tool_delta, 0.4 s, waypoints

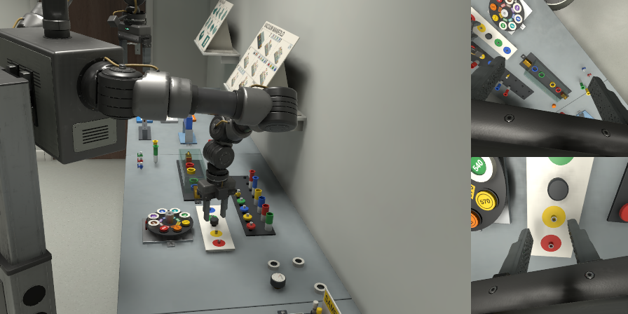R -13 728 1253, 0 100 1, 88 0 48, 47. L -288 305 1409, 0 100 0, -71 0 71, 110. Base. Camera 808, 3 39 92, 100 -7 0

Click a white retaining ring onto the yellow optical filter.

R373594513500500511500 L500501500 B500500500
